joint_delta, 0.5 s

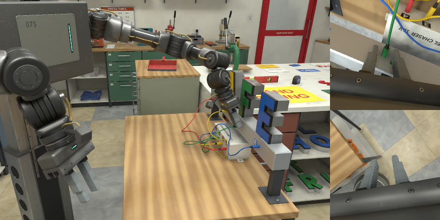R joints 86 45 -91 113 -72 -23 140, 558 -258 253, 39 10 -91, 26 -97 0, 28. L joints 65 49 -72 73 -58 -27 144, 661 455 159, 44 8 -89, -62 74 -24, 28. Torso joints 916. Base. Camera 950 -560 637, -50 78 -38, 84 54 0

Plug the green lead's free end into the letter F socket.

R500500500497501501498500 L536536512688377496502544 B500500500
